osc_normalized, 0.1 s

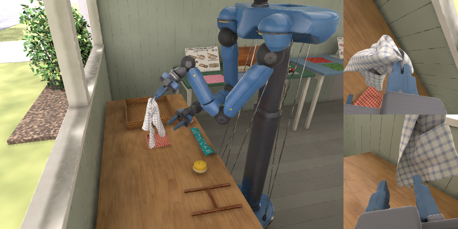R 470 12 252, 81 58 -11, 58 -73 36, 39. L 555 44 449, 72 1 -70, 53 -64 55, 2. Base. Camera 700 1114 929, -18 -86 -48, -98 21 -2

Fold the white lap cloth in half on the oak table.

[0.003, 0.009, -0.016, -0.015, 0.035, -0.002, 0.18, 0.000, 0.000, 0.000, 0.000, 0.000, 0.000, 0.90, 0.000, 0.000, 0.000]
